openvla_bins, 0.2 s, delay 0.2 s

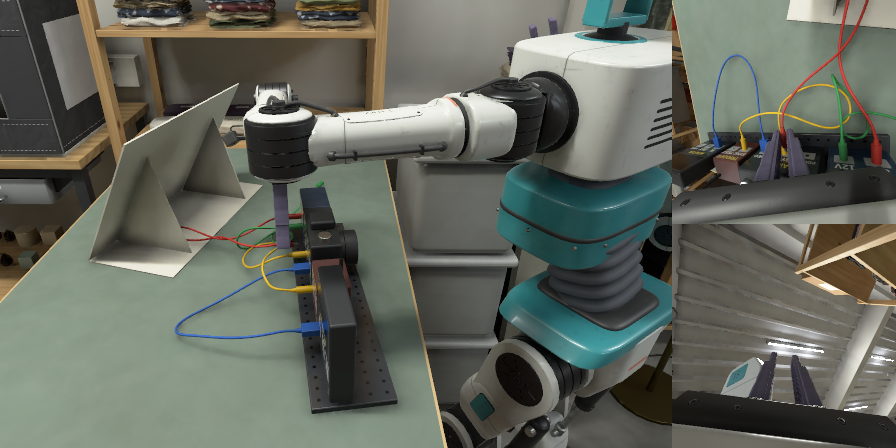R 421 -399 969, -38 -76 -52, -92 25 31, 26. L -98 33 889, 5 99 11, -13 -10 99, 11. Base. Camera 549, 1 -86 -51

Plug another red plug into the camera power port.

128 128 128 128 128 128 52 129 127 137 128 128 128 0 128 128 128
